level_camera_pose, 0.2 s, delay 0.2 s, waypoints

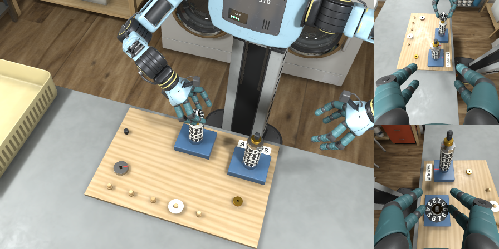R 42 931 725, 62 76 -20, -30 0 -95, 50, tips 19 -33 131, 19 33 131, -19 28 131, -19 -28 130. L 353 832 596, -63 75 18, 28 0 96, 71, tips 19 44 131, 19 -44 131, -19 -44 131, -19 44 131. Camera 1111, 0 81 59, 100 0 0
R510733431562576480470500405050t500500500i500500500m500500500r500500500 L588708399437575518528500596071t500500500i500500500m500500500r500500500

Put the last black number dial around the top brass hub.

R510738431562576480469500405051i500501500m500487496r500513496 L588708399437575518528500596072t500501501i500500499m500501501r500499501
